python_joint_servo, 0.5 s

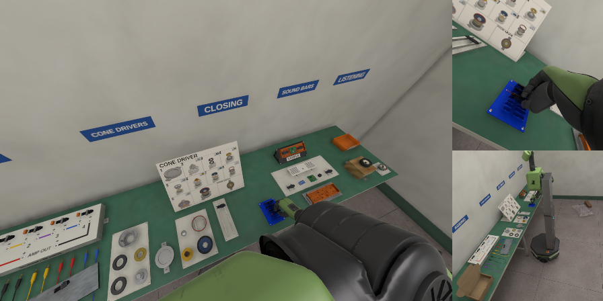R joints -44 40 90 0 44, 231 -389 54, 16 5 -99, 99 -5 16, 3, tips 16 38 124, 24 56 125, 7 56 125, -10 42 59. Torso joints 907. Base. Camera 119 -34 857, 57 -28 -77, -44 -90 0
arm.servo_j([-0.777, 0.705, 1.574, 0.008, 0.771])
arm.gripper.move(0.003)
arm.move_thumb(0.016, 0.038, 0.124)
arm.move_index(0.024, 0.056, 0.125)
arm.move_middle(0.007, 0.056, 0.125)
arm.move_ring(-0.010, 0.042, 0.059)
torso.move(0.907)
base.move(0.000, 0.000, 0.000)

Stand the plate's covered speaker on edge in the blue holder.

arm.servo_j([-0.739, 0.651, 1.527, 0.017, 0.698])
arm.gripper.move(0.000)
arm.move_thumb(0.016, 0.043, 0.123)
arm.move_index(0.024, 0.054, 0.124)
arm.move_middle(0.006, 0.054, 0.124)
arm.move_ring(-0.010, 0.041, 0.059)
